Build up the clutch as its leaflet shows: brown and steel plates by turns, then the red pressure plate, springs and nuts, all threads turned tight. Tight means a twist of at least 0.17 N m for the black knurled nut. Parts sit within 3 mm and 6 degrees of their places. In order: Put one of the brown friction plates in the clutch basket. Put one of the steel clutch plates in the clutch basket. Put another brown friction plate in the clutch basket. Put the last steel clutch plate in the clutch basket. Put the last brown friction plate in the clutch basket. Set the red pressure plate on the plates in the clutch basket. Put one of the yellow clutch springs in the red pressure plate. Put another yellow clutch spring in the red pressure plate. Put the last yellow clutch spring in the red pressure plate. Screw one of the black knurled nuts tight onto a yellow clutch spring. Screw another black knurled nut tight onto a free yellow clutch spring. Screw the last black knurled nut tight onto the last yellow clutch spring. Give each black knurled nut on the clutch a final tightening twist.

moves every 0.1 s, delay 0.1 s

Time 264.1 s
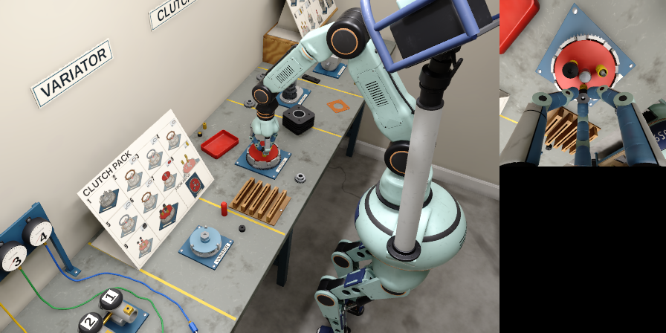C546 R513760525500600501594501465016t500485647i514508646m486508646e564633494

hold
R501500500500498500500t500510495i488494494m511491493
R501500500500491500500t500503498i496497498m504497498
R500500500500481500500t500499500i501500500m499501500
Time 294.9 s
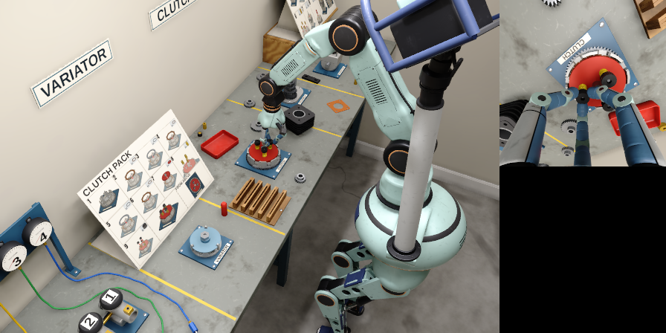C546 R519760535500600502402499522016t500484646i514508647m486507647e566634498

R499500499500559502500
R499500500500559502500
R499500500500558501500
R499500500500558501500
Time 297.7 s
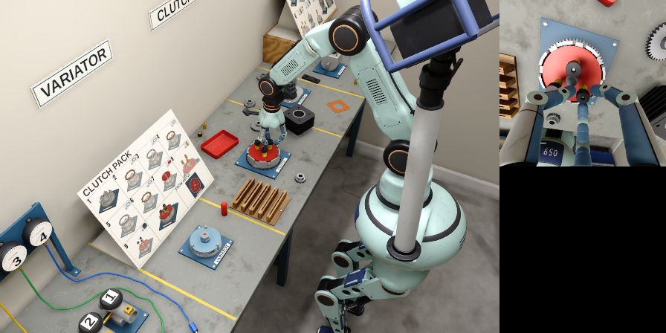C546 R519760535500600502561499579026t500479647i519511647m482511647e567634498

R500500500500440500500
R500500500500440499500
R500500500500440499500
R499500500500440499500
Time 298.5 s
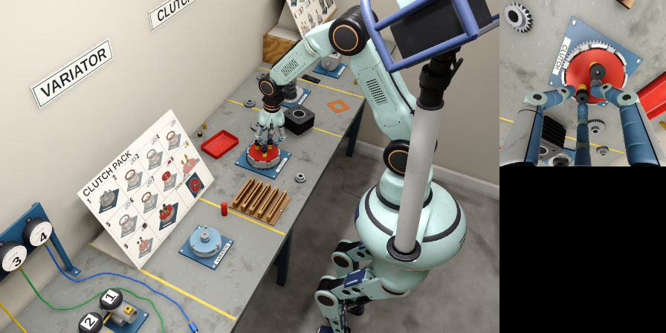C546 R518760535499600502410499543027t500478647i519511647m482511647e567634498

R500500500500439499500
R500500500500440499500
R500500500501440499500
R500500500501440499500
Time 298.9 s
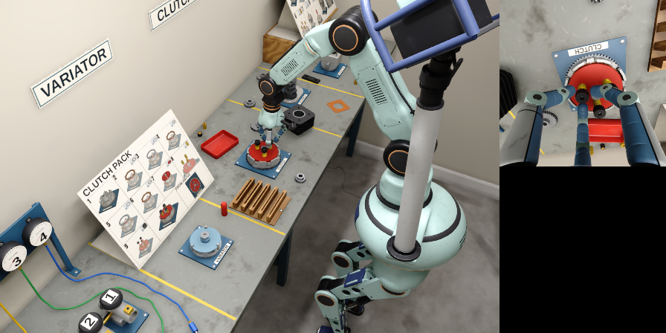C546 R518760535500600501411500455027t500478647i519511646m482511647e567634498

R500500500500440499500
R500500500500440499500
R500500500500440499500
R500500500500440499500
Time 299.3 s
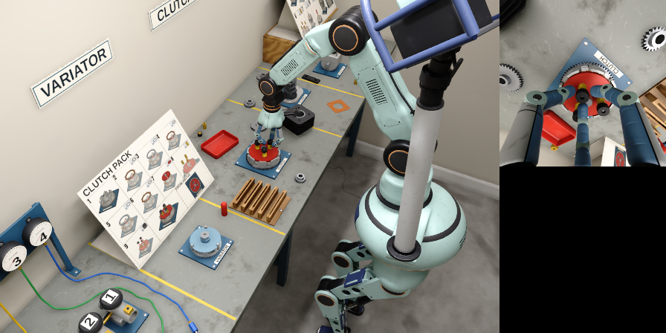C546 R518760535500600502479502402027t500478647i519511646m482511647e567634498

R500500500500440499500
R500501500500443500500
R500501500500464500500
hold
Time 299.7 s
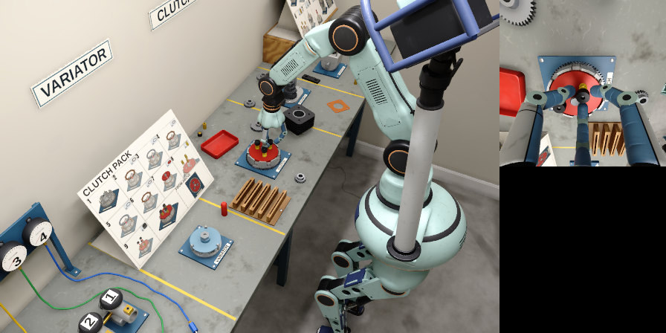C546 R518760535499600501561502421027t500478647i519511646m482510647e567634498

R500500500500498500500
hold
hold
R500500500500503500500t500505500i496498500m505497500
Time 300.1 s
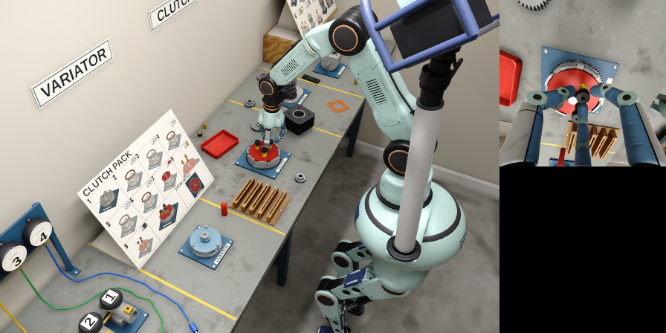C546 R518760535499600501570501429027t500478647i519511646m482510647e566634498

R500500500500507500500
R500500500500515500500t500505500i496497500
R500500500500524500500t500506500i496497500m505497500
R500500500500539500500t500503498i496498498m505497497
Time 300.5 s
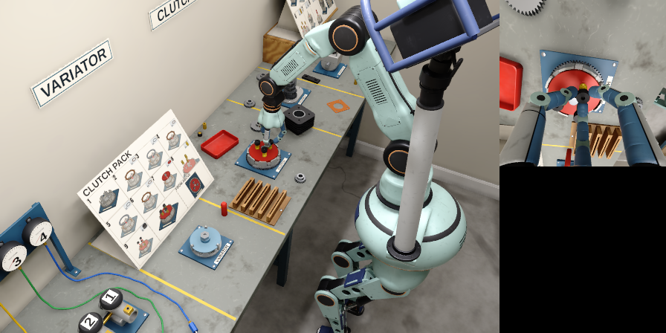C546 R518760535499600501561502421019t500482647i516509647m485509647e566634498

R500501500500552501500t500508496i490495495m510493494
R500501500500557501500t500513493i484492491m516490490
R500500500500559501500t500513493i484492490m516490490
R500500500500559501500i484492491
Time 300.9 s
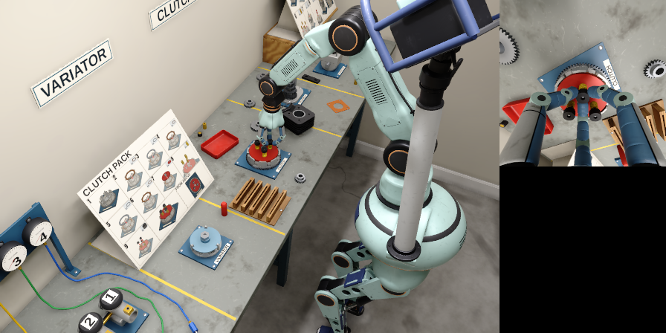C546 R518760535499600502496502400017t500484647i515508646m487508646e566634498

R500500500500559501500
R500499499499560501500
R500499499499559501500
R500500500500559501500
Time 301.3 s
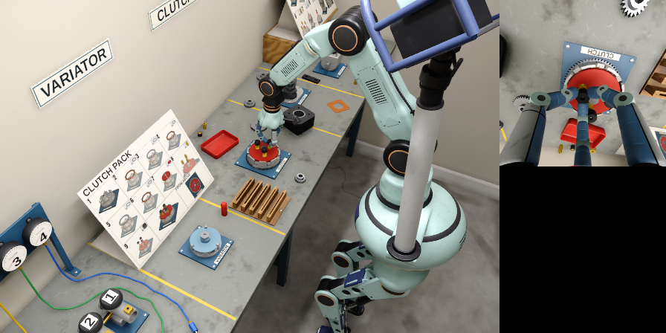C546 R518761535499600502420500440016t500484646i514508646m487507646e566634498

R500499499500559501500
R500499499500560501500
R500500499499560501500
R500499499499559501500
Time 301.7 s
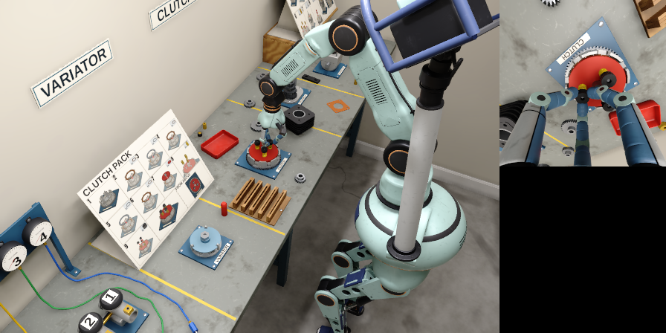C546 R519761535499600502401499512016t500484646i514508646m486507646e566634498

R500499499500559501500
R499499499500559501500
R499499499500559501500
R499499500500560501500
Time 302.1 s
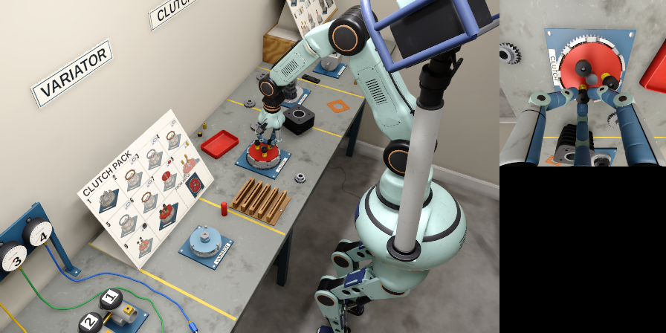C546 R519761535500600502446498584016t500484646i514509646m486507646e566634498

R499499500500560501500
R499499500500560501500
R499499500500559502500
R500499500500560502500
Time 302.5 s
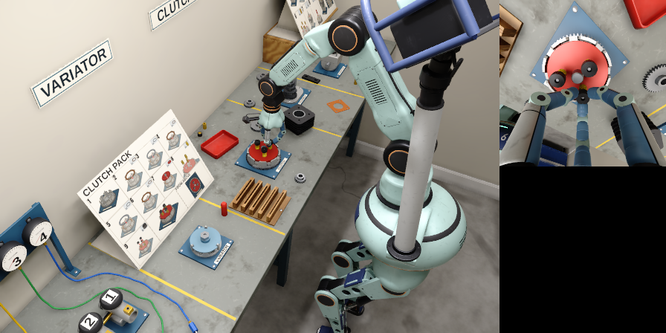C546 R519761535500600502541498591016t500484646i514509646m486508647e566634498

R500499500500560501500
R499499500500559501500
R499499500500558501500
R500499500500559501500
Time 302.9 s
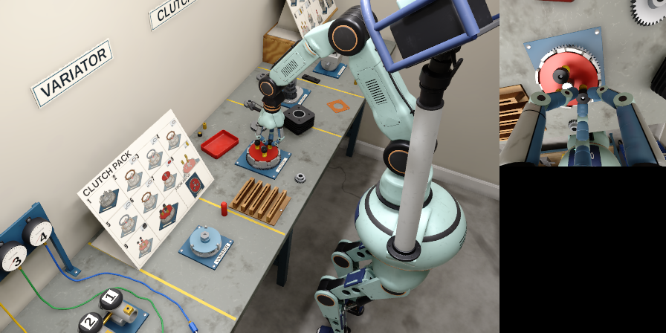C546 R519761535500600502596500526016t500484646i514509646m486508646e566634498

R500499500500556501500
R500499500500535500500
hold
R500499500500502500500
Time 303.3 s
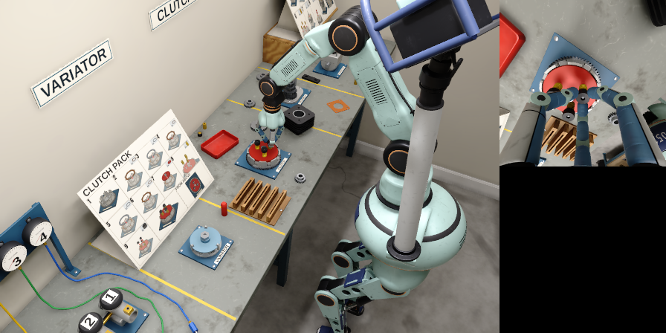C546 R519761535500600501589501455016t500484646i514509646m486508646e566634498

hold
R500499500500499500500t500509496i489493494m513492493
R500499500500492500500t500503499i496498498m504497498
R500499500500481500500t500499500i501501500m499501500
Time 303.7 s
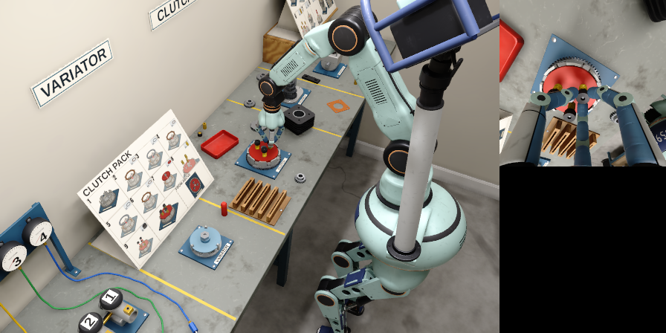C546 R519761535500600501589501455016t500484646i514509646m486507646e566634498

R500499500500464500500t500497500i503501500m497502500
R500499500500449499500i503501500
R500500500501442499500t500498500
R500500500500441500500m498502500
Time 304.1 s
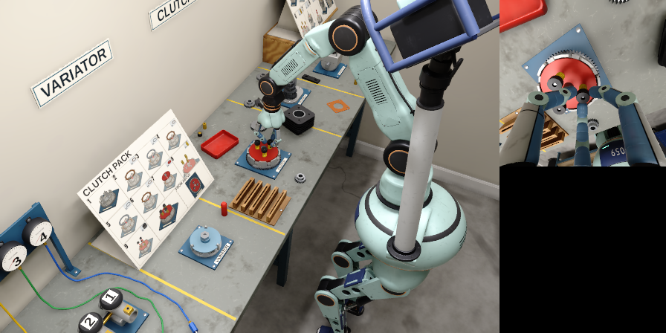C546 R519760535500600501600500502022t500481646i516510646m483509647e566634498

R500500500500440499500t500499500
R500500500500440499500t500499500i501500500
R500500500500440499500t500499500
R500499500500440499500t500499500
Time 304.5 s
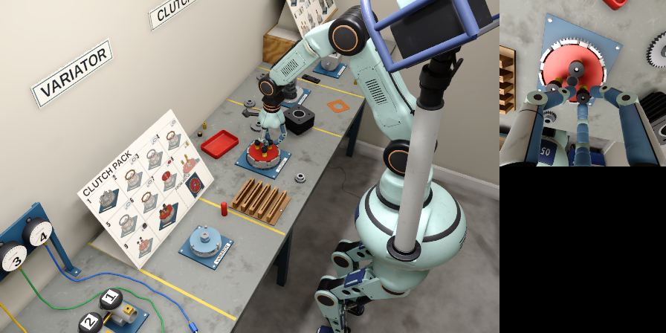C546 R518760535500600502563499578025t500480646i517511646m482510647e566634498

R500499500500441499500
R500500500500440499500
R500500500500440499500
R500500500500441499500
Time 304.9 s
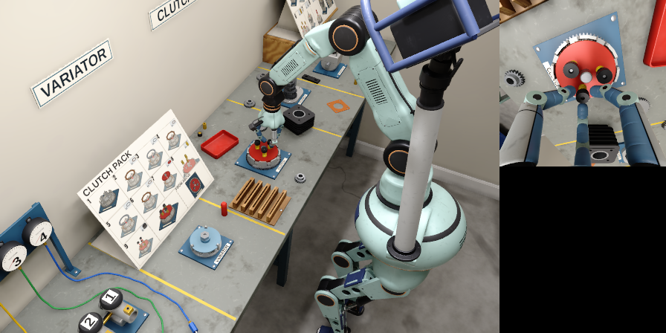C546 R519760535500600502468498595026t500479646i518511646m481511647e566634498

R500500500500440499500
R500500500500440499500
R500500500500441499500
R500500500500440499500
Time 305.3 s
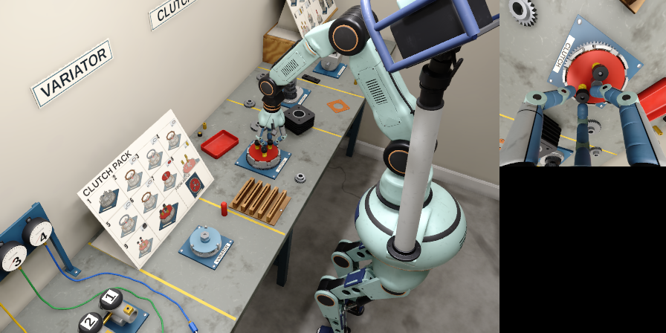C546 R519760535500600502406499534026t500479646i518511646m481511647e567634498

R500500500500441499500
R500500500500441499500
R500500500500441499500
R500500500500441499500
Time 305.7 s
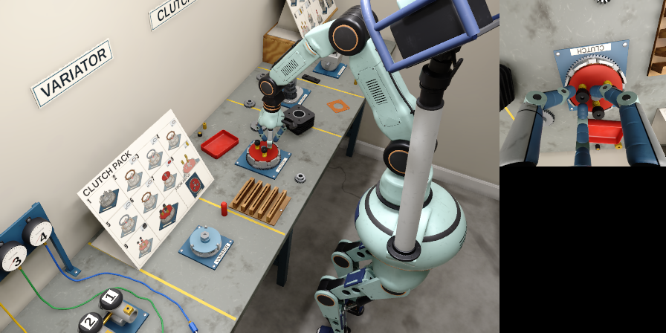C546 R519760535500600502414501450026t500479646i518511646m481511647e567634498

R500500500500440499500
R500500500500439499500
R500502500500439499500
R500503500500445500500
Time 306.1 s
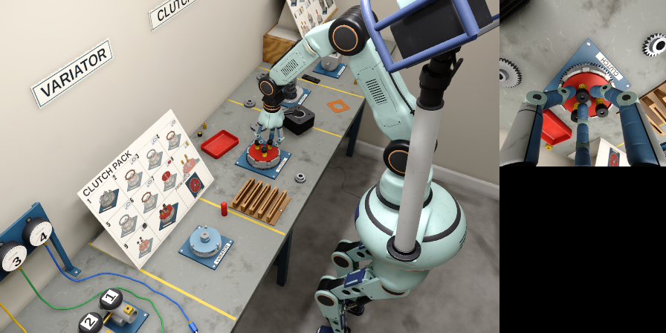C546 R519760535500600501485501401026t500479646i518511646m481511647e566634498

R500503500500465500500
R500501500500487500500
hold
hold
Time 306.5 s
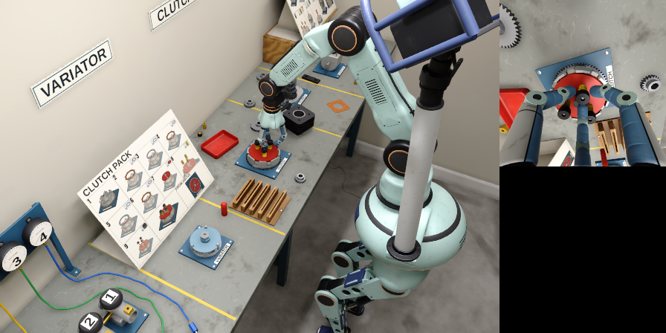C546 R518761535499600501527501404026t500479646i518511646m481510647e566634498

R500500500500503500500t500504500i497498500m504498500
R500500500500507500500
R500500500500515500500t500504500i496498500m504498500
R500500500500524500500t500504500i496498500m505497500
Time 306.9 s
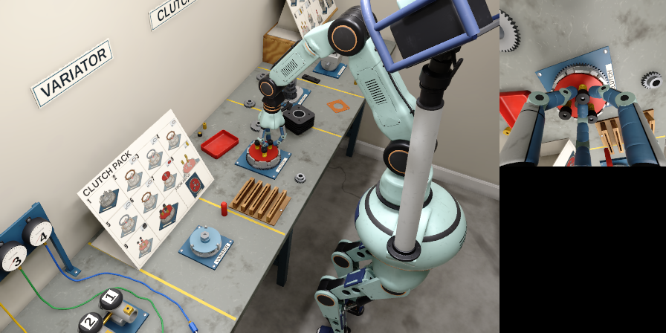C546 R518761535499600501520501402020t500482646i516509646m484509647e566634498

R500500500500536501500t500499500i501500500
R500500500500547501500t500503499i496498498m504497498
R500500500500552500500t500509495i488494493m511493493
R500501500500554500500t500516492i480490489m517489488
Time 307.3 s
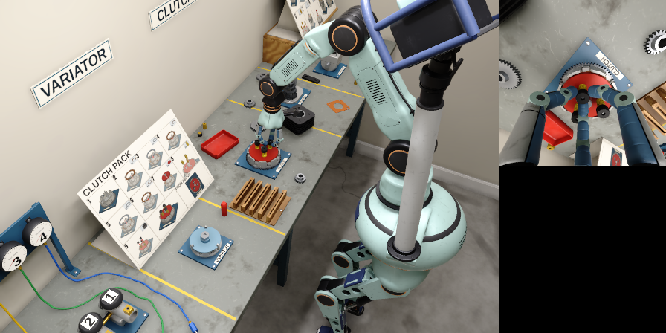C546 R518761535499600502462501407018t500482647i516508646m486509647e566634498

R500500500500553501500t500516491i480490488m519488487
R500499499500553501500t500516492m518488488
R500500500500553501500i481490489
R500500500500553501500
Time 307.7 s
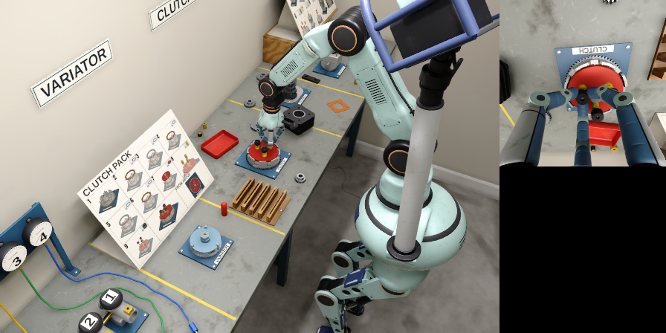C546 R518761535500600502408500462016t500484646i514508646m487508646e566634498

R500499499500554501500
R500500499499553501500t500513494i484493491m515490490
R500500499499553501500t500515493i483491490m517489489
R500499499500553501500i483490490m519489488
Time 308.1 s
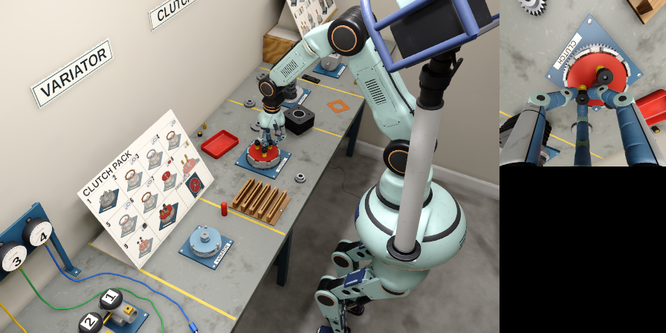C546 R519761535499600501408499539016t500484646i513508645m486508646e566634498

R500499499500553501500
R500499500500552501500i483489489m520488487
R500499500500544501500
R499500499500536500500
